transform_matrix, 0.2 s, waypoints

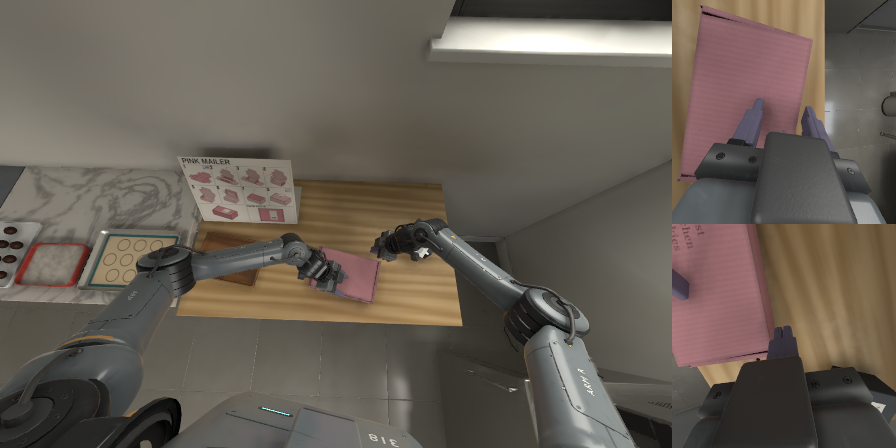R 470 -86 112, 2 34 -94, 100 -4 1, 1. L 318 11 109, -10 -50 -86, -99 3 10, 56. Base. Head 12 69. Camera 215 11 974, 36 8 -93, 21 -98 0
right matrix: 0.032 0.999 0.023 0.470 0.938 -0.038 0.343 -0.086 0.344 0.010 -0.939 0.112; gripper: 0.001
left matrix: 0.020 -0.995 -0.102 0.318 -0.868 0.033 -0.496 0.011 0.497 0.098 -0.862 0.109; gripper: 0.056
base: 0.000 0.000 0.000
head: 0.208 1.199

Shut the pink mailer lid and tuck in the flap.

right matrix: 0.015 0.993 0.120 0.469 0.942 -0.055 0.331 -0.129 0.335 0.108 -0.936 0.134; gripper: 0.030
left matrix: 0.025 -0.993 -0.115 0.315 -0.870 0.035 -0.492 0.011 0.492 0.112 -0.863 0.097
base: 0.000 0.000 0.001
head: 0.211 1.199
